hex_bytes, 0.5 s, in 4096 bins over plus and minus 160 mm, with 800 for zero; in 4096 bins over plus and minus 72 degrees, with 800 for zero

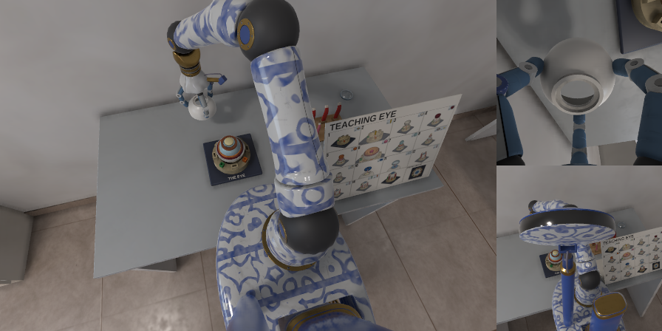R -168 632 551, 0 100 0, -55 0 -84, 87, tips 0 -53 147, 43 25 147, -44 25 147. Base. Head -15 64. Camera 762, 0 90 44, 100 0 0

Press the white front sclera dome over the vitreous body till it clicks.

CC19E861E8008008007DF800800800800800800800800800800800800800800
